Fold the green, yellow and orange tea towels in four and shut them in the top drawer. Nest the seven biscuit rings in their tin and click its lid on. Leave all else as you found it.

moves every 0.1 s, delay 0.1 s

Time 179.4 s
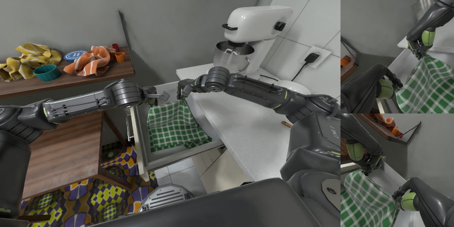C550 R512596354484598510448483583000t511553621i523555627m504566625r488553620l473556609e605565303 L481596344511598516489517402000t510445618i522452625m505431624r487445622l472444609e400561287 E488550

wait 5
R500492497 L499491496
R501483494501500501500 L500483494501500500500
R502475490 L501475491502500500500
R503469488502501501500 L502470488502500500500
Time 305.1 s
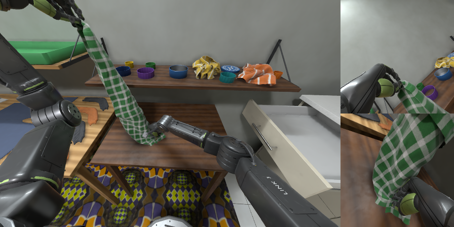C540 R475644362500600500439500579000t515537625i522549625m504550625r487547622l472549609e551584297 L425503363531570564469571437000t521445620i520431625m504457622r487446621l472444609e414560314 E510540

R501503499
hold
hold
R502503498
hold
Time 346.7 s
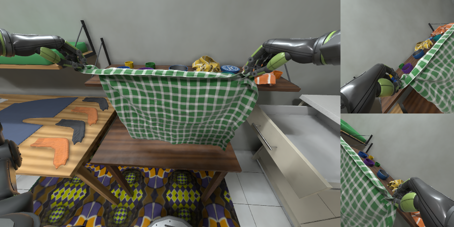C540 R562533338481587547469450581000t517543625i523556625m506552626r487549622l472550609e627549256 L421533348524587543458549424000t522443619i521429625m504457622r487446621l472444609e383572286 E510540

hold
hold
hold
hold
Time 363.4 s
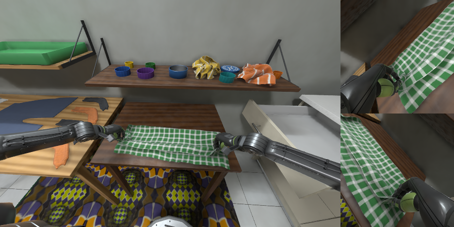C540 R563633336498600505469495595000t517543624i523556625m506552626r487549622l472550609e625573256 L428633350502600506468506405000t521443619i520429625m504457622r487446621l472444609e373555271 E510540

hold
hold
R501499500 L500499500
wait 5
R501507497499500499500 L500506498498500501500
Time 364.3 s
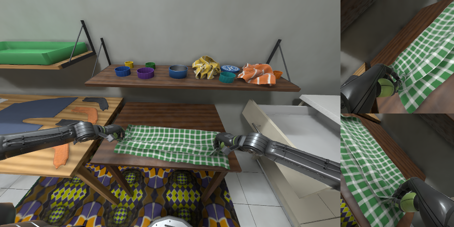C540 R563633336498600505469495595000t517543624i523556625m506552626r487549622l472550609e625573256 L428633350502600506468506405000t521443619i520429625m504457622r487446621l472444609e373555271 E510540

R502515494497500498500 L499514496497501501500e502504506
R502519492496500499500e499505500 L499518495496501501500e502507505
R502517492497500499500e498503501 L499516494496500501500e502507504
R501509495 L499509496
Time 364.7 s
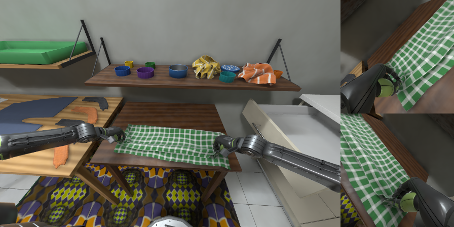C540 R563638334499600501469499595000t517543624i523556625m506552626r487549622l472550609e624574257 L427638349501600502467502406000t521443619i520429625m504457622r487446621l472444609e374557273 E510540

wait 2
R501500499 L500499499
hold
Rt502529485i497485494m499491495r500501500l500501500 Lt497487492i500517496m501500500r500499501l500499500
Rt500512494i498497498m498502498r500509501l498510501 Lt496504500i500509498m500489503r500492501l499492501
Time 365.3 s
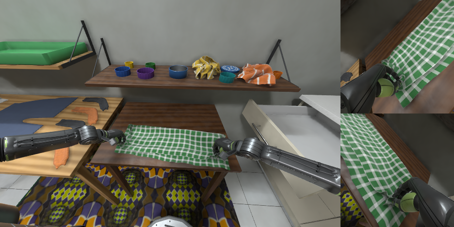C540 R563641333500600500469500595000t517544624i523556625m506552626r487548622l472550609e624575257 L427642348500600500468500405000t521443619i520429625m504457622r487446621l472444609e374558274 E510540

Rt499485500i499512500m499516499r499519502l497520501 Lt494528505i500499500m499477504r500482501l499485501
Rt499472501i500519501m500521501r500528501l500522500 Lt494534505i500494500m499467504r500480500l499483500
Rt500470501i500519500m501517499r501523499 Lt494536504i501491501m500474501l499486499
Rt500484500i500510500m500512499r501512498l501509499 Lm501487499r500493499l501491499
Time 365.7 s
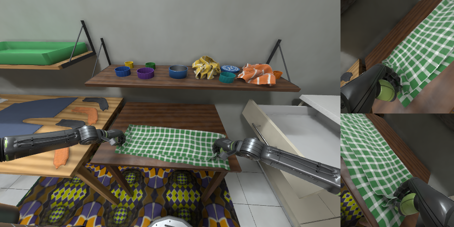C540 R563642333500600500469500595009t516539624i521563625m504562625r487561623l470565611e624575257 L427642348500600500468500405006t519457622i520431625m504441625r487433623l471433610e374558274 E510540

Rm500505500r500503499l501506499 Lt499509500i500498500m500497499
Rm500502500 Lt500502500m500501500
Ri500499500r500499500
Rt500501500
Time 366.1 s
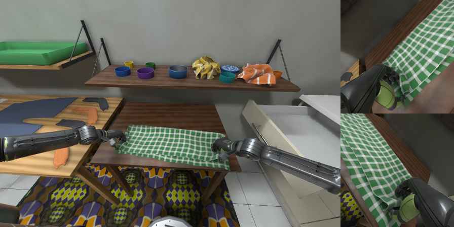C540 R563642333500600500469500595046t515516624i521578625m504577625r487578621l472578609e624575257 L427642348500600500468500405046t515484624i521423625m504422625r487423622l472421609e374558274 E510540

hold
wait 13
R501486499 L500485499
R502472499 L499472499
R502466499500500500500 L499466499
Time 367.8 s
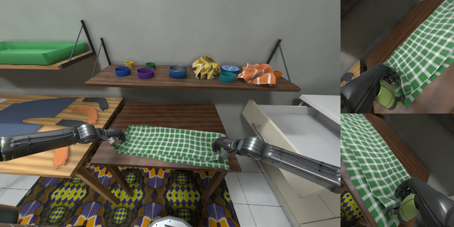C540 R563640333500600500469500595045t515517624i521577625m504577625r487578621l472579609e624574256 L427640348500600500468500405046t515484624i521423625m504423625r487422622l472421609e374558273 E510540

R502467499 L499467498
R502468499 L499467499
R501470499 L499469499
R501480499 L499480499
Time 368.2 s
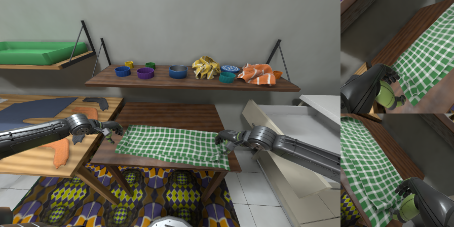C540 R564626333500600500469500595045t515517624i521577625m504577625r487578621l472579609e626569255 L426626348500600500468500405046t515484624i521423625m504423625r487422622l472421609e372556268 E510540

R501492499
hold
hold
hold
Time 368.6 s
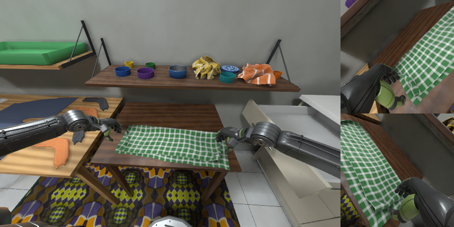C540 R564621333500600500469500595045t515517624i521577625m504577625r487578621l472579609e627567255 L426621348500600500468500405046t515484624i521423625m504423625r487422622l472421609e371556266 E510540

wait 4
R499500501501499501500t500496500i500504500m500504500r500503500l500504500 L509499498501499500500t500503500i500497500m500496500r500497500l500496500
R498500503502498502500 L519499496502497500500
R498499506504497502500i500503500 L530499494502495500500
R499499507505497502500 L538498493502494500500i500499500
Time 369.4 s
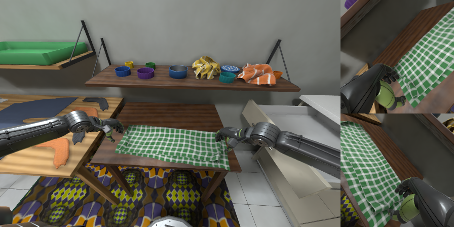C540 R564621333499600501467498595050t515514624i521580625m504580625r487580621l472582609e627567255 L430621347500600501470501405050t515486624i521421625m504420625r487420622l472418609e372556268 E510540

R498499509506497503500 L543499492502494500500
R498499510506496503500 L545499491503493500500e518494535
R497499510506496503500 L546499491503493500500
R497499509507496503500 L547499492503493500500
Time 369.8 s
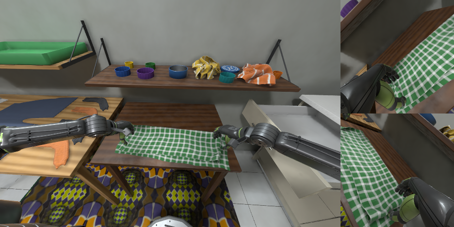C540 R563621338495599509463490592052t515513624i521580625m504581625r487580621l472583609e626568255 L447621344500600504479504402052t515486624i521420625m504419625r487420621l472417609e377554280 E510540

R497499509507496503500e500500500 L547500491502492500500
R497499510506496504500 L547499491502492500500
R496499511506495504500 L547499491503493500500e544503542
R496500510506495503500 L546499492503493500500e550503539
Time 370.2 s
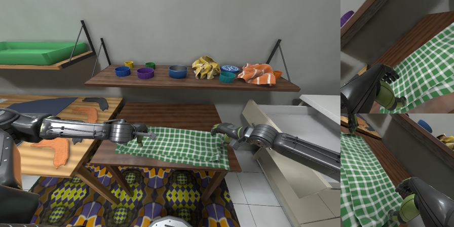C540 R561621343490598518458479588052t515513624i521580625m504581625r487580621l472583609e626569255 L467621341499600508490508401052t515487624i521420625m504419625r487420621l472417609e392554299 E510540

R496500509506496503500 L546500492503492500500e554504536
R496499509506496503500 L546499492503493500500e556507529
R497499510507496503500 L546499491503493500500e557507525
R496499510507496503500 L546499491503493500500e558508519
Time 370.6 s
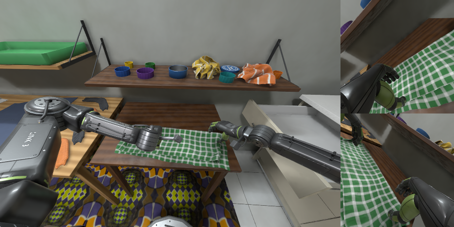C540 R559621347484596524454471584052t515513624i521580625m504581625r487580621l472583609e625570256 L485621338499599513499513401052t515487624i521420625m504419625r487420621l472417609e414556314 E510540

R497500509506496503500 L543499492502493500500e554509514
R497498509505496503500 L538499494502494499500e547507508
R497502505503497502500 L529502494502496500500
R497495505504499501500 L522497496502497499500
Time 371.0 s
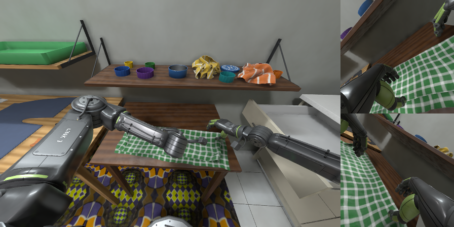C540 R557621352477592532450461577052t515513624i521580625m504581625r487580621l472583609e624571258 L506621335497599516511516402052t515487624i521420625m504419625r487420621l472417609e437560320 E510540

R497500501 L511500497
R498498501501500500500
hold
R499499499 L498499499
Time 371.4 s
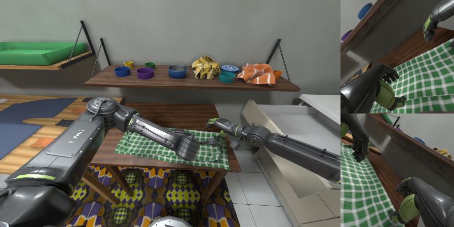C540 R557621354476591535449458575052t515513624i521580625m504581625r487580621l472583609e623571259 L512621334498598517514518403052t515487624i521420625m504419625r487420621l472417609e444562321 E510540

hold
hold
hold
R498499498 L498499500
hold
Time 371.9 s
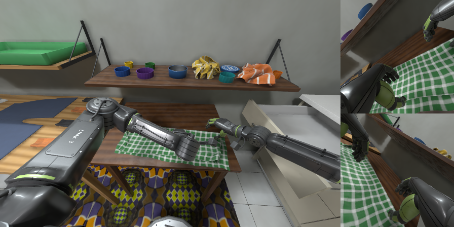C540 R557621354476591535449458575052t515513624i521580625m504581625r487580621l472583609e623571258 L512621334498598517514518403052t515487624i521420625m504419625r487420621l472417609e444562321 E510540

L498499499
hold
hold
B500499502
B499494509
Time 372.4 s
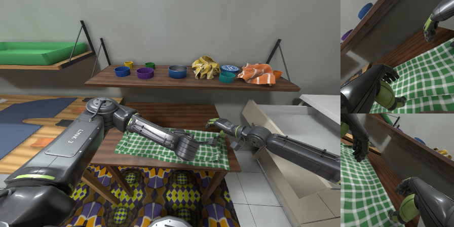C540 R557621354476591535449458575052t515513624i521580625m504581625r487580621l472583609e623572258 L512621334498598517514518402052t515487624i521420625m504419625r487420621l472417609e444561321 E510540

B498487519
B496481529
B495475538
B495468547
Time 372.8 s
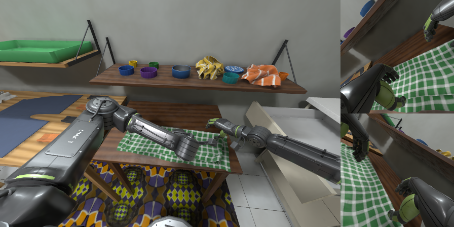C540 R557621353476591535449458575052t515513624i521580625m504581625r487580621l472583609e624572258 L512621334498598517514517402052t515487624i521420625m504419625r487420621l472417609e445561320 E510540

B495463555
B494459562
B494455569
B494451573
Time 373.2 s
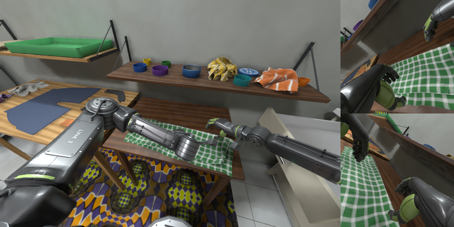C540 R557621354476591535449458575052t515513624i521580625m504581625r487580621l472583609e624572258 L512621334498598517514517402052t515487624i521420625m504419625r487420621l472417609e444561321 E510540

B494449577
B493448579
B493447581
B494446581
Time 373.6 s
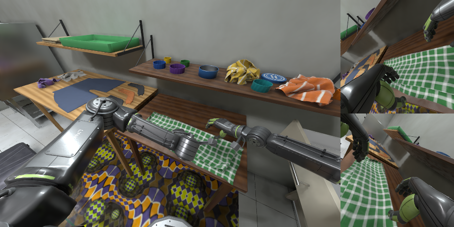C540 R557621354476591535449458575052t515513624i521580625m504581625r487580621l472583609e623572259 L512621334498598517514518402052t515487624i521420625m504419625r487420621l472417609e444562321 E510540

B494447579
B494449576
B494452573
B494455568
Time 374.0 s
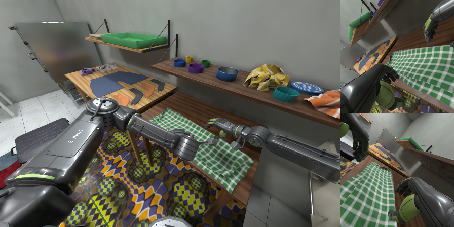C540 R557621354476591535449458575052t515513624i521580625m504581625r487580621l472583609e623572259 L512621334498598517514518402052t515487624i521420625m504419625r487420621l472417609e444562321 E510540

B494459563
B495464556
B495469547
R498499500 B496475538
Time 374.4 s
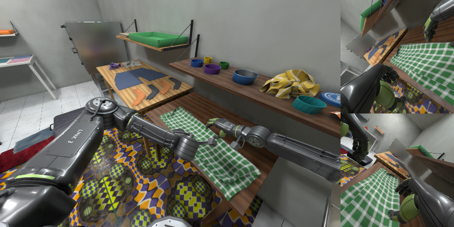C540 R556621354476591535449458575052t515513624i521580625m504581625r487580621l472583609e623572259 L511621334498598517514518403052t515487624i521420625m504419625r487420621l472417609e443562321 E510540

B497481529
B498487520
B498494509
hold
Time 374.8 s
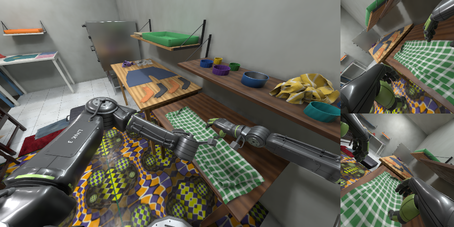C540 R556621354476591535449458575052t515513624i521580625m504581625r487580621l472583609e622572259 L511621334498598517514518402052t515487624i521420625m504419625r487420621l472417609e443561321 E510540

hold
hold
hold
hold
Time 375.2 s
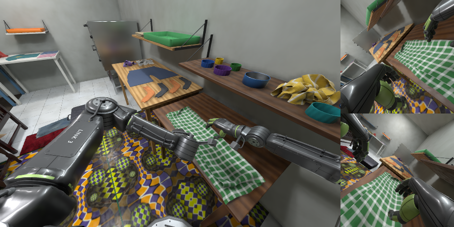C540 R556621354476591535449458575052t515513624i521580625m504581625r487580621l472583609e624572259 L512621334498598517514518402052t515487624i521420625m504419625r487420621l472417609e444561321 E510540

hold
hold
hold
E488503
E463509
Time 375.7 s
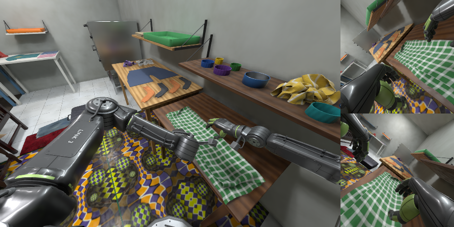C540 R557621354476591535449458575052t515513624i521580625m504581625r487580621l472583609e623572258 L512621334498598517514518402052t515487624i521420625m504419625r487420621l472417609e444561321 E510540

E436516
E424519
E435516
hold
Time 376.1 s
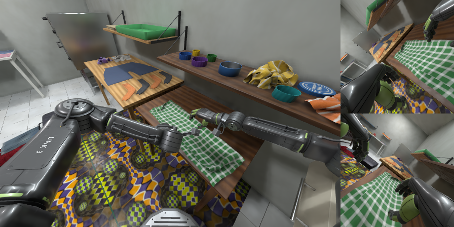C543 R529620363469591529435458563052t515513624i521580625m504581625r487580621l472583609e614570284 L489620334494598516534518407052t515487624i521420625m504419625r487420621l472417609e426560308 E498543

hold
hold
hold
hold
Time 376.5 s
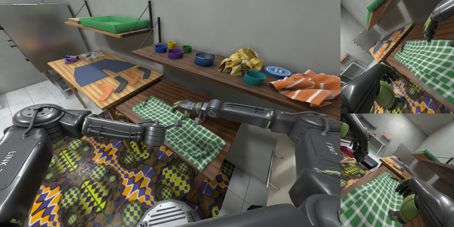C545 R511619366466591525427458554052t515513624i521580625m504581625r487580621l472583609e606570299 L475619332492598516546518413052t515487624i521420625m504419625r487420621l472417609e416560297 E490545

hold
hold
R500502502499500499500 L501502502
R501505506498500497500 L503504506499499499500
R502508510497499495500 L505508510498498499500
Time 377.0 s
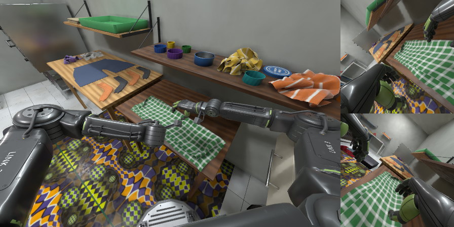C545 R510620368467591524426459554052t515513624i521580625m504581625r487580621l472583609e605569300 L475620333492598515546517413052t515487624i521420625m504419625r487420621l472417609e416560297 E490545

R502510513496499494500 L507510513497498498500
R503512515496499493500 L507511515497498498500
R503513516496499493500 L508512516497497498500
R503513517495499493500 L508512516498497498500
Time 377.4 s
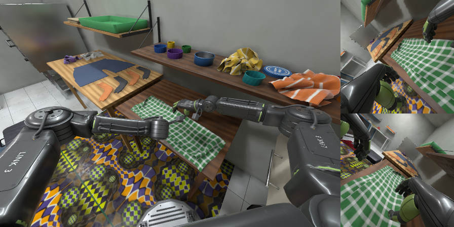C545 R512626373475595518422469555052t515513624i521580625m504581625r487580621l472583609e600568305 L478625339494599510550512414052t515487624i521420625m504419625r487420621l472417609e419563298 E490545

R503514516495499492500 L508512516498498498500
R503514516495499492500 L508512515497498498500
R503513516495499493500 L508513515497497498500
R503512514496499493500 L506514514498498498500e513506502
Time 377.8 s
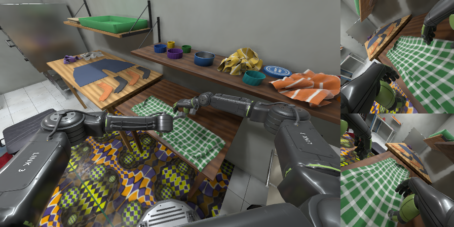C545 R514632381485598509419482555052t515513624i521580625m504581625r487580621l472583609e592570309 L482631346496600505553507416052t515487624i521420625m504419625r487420621l472417609e425567299 E490545

R503511512496500492500 L505514511498499498500
R503509510496500493500 L504512509498499498500
R502508509496500494500 L504512508498499498500
R502507506497500495500 L503510506499499498500
